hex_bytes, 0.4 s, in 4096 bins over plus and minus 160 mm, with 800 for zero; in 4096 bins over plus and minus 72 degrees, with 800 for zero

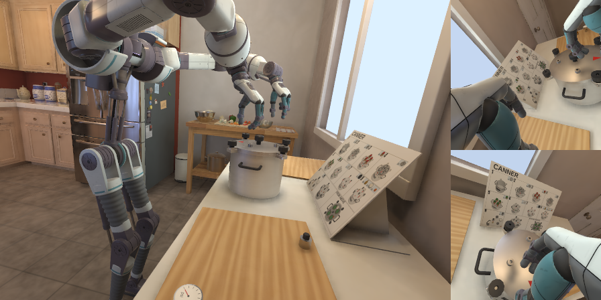R 98 95 900, -12 99 10, 69 16 -70, 41, tips 20 28 153, 33 89 154, 9 89 154. L 276 63 1117, -1 100 0, -45 0 89, 37, tips 21 -19 154, 21 -97 155, 9 -55 93. Base. Camera 1213, 2 24 97, 100 -8 0

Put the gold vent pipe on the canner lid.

469AED7807D8804856A92800800800800800800800800800800800800800800800B1C800800800800800800800800800800800800
